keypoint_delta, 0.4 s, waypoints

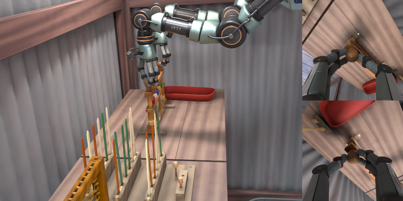R 13 392 1541, 0 100 0, 69 0 -73, 21, tips 0 -20 146, 12 18 147, -12 19 147. L -38 391 1263, 0 100 0, -54 0 84, 21, tips 0 20 146, 12 -19 147, -12 -18 147. Base. Camera 613, -2 35 94, 100 7 0

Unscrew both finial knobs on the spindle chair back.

R500497500501501475495501523t500514495i500491497m500489496 L499497500498500476502500523t500486495i500512496m500509497 B500500500
